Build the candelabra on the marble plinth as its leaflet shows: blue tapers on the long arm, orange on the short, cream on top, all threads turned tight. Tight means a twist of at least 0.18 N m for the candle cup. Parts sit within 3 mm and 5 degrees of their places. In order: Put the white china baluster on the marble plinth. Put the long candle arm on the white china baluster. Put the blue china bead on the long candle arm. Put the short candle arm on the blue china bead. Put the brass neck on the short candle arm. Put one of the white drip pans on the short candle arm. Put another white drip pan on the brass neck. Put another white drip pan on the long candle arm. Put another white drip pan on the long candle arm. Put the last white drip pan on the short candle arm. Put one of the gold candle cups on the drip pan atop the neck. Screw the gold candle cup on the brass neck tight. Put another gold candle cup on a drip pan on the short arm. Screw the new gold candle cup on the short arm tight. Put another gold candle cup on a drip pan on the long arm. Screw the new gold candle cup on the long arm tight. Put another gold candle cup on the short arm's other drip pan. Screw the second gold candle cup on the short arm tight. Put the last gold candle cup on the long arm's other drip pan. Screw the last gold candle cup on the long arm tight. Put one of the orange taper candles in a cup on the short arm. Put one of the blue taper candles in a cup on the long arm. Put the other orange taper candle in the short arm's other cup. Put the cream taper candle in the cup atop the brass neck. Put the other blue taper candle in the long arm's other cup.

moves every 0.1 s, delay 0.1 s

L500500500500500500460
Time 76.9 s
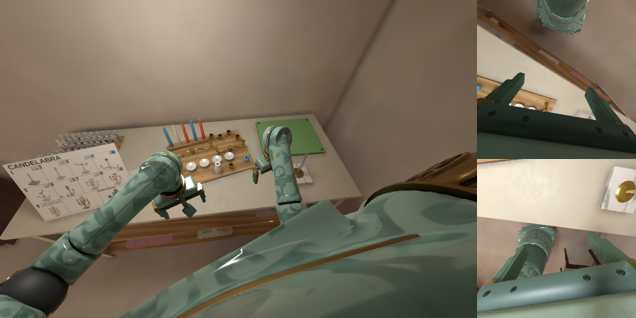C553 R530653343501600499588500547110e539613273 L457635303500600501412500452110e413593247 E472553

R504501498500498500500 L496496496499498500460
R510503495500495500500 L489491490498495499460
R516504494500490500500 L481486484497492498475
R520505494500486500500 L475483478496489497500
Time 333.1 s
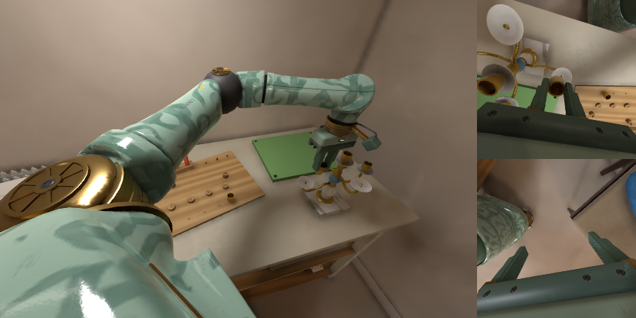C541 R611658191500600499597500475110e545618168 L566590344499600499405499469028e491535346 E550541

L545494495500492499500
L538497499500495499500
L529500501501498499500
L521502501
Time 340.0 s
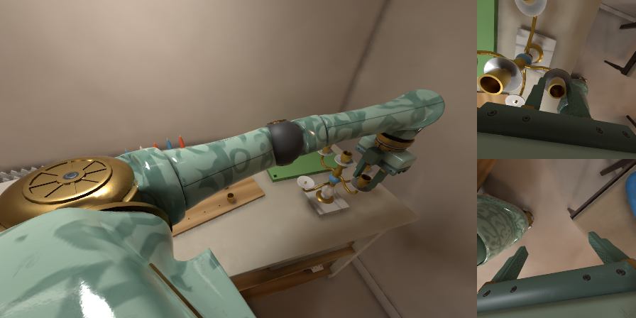C541 R611658191500600499597500475110e545618168 L592595336500600500552500415038e522552323 E550541

L499499500501445500500
L499500499501445500500
L500500499500445500500
L500499500500445500500
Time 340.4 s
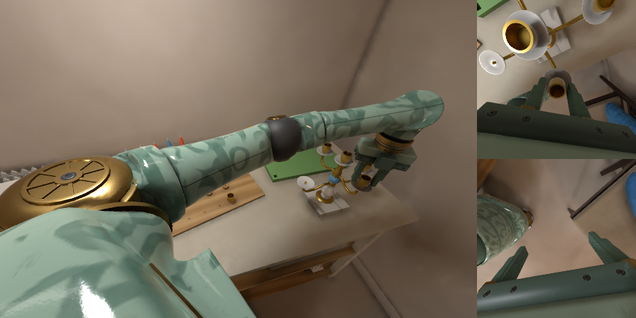C541 R611658191500600499597500475110e545618168 L592595336500600500598500481038e521550324 E550541

L499499500500445501500
L499499500500445501500
L500500500500445500500
L500500500501445500500
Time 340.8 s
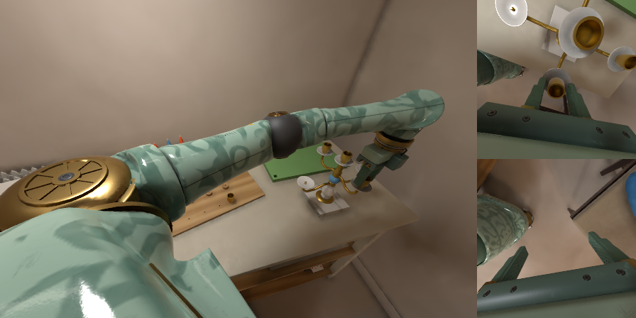C541 R611658191500600500597500475110e545618168 L592595336500600500586500551038e521549324 E550541

L499499500501445501500e499492502
L499499499500445500500
L499500500500446500500
L500499500500446500500
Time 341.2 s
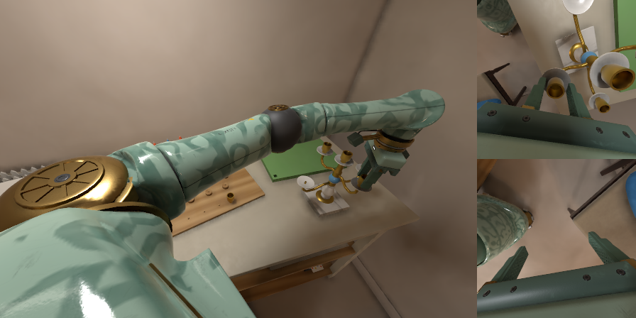C541 R611658191500600499597500475110e545618168 L592595336500600500511500599038e520545326 E550541

L500499500500445500500
L500499499500445500500
L499499500500445500500
L499500500500445500500
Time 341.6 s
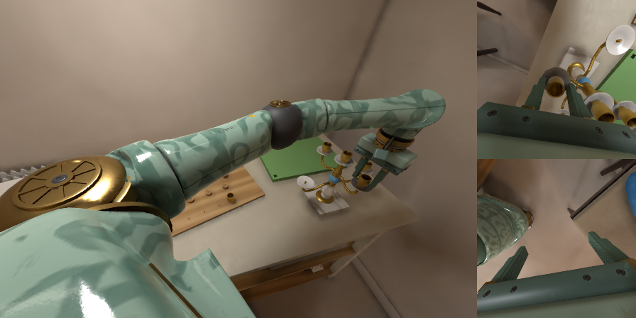C541 R611658191500600499597500475110e545618168 L592595336500600500434500575038e520543326 E550541

L499500500500445501500
L500499500500445500500e500490500
L500499500501445500500
L499499500501445500500
